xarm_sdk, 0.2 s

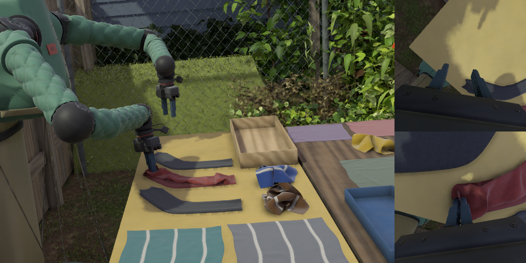R 519 -189 16, 13 -13 -98, 70 -69 18, 4. L 561 170 141, 0 1 -100, 64 -77 -1, 50. Base. Camera 821 -2072 679, -6 96 -27, 100 4 -8
right.set_servo_cartesian([518.6, -189.1, 16.1, 169.6, -0.1, 45.1])
right.set_gripper_position(30)
left.set_servo_cartesian([560.6, 170.0, 141.5, -179.5, -0.1, 40.0])
left.set_gripper_position(387)
base.move(0.0, 0.0, 0.0)

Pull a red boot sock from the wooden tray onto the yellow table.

right.set_servo_cartesian([518.8, -189.3, 22.9, 175.9, -0.1, 45.1])
right.set_gripper_position(0)
left.set_servo_cartesian([560.9, 169.9, 141.3, -179.5, -0.1, 40.0])
